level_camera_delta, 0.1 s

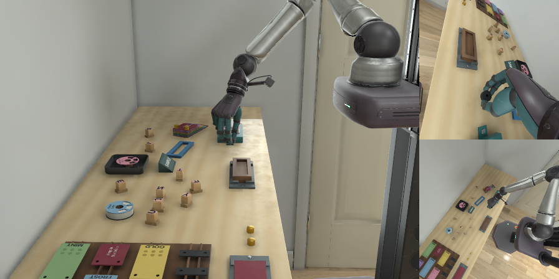R 58 469 1407, 0 100 0, -56 0 -83, 18, tips 15 28 124, 24 62 126, 6 60 124, -10 40 59, -21 40 54. Base. Camera 516, 0 32 95, 100 1 0

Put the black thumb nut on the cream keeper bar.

R500468515500475500485t502516496i499491497m500495498r500501498l500501498 B500500500
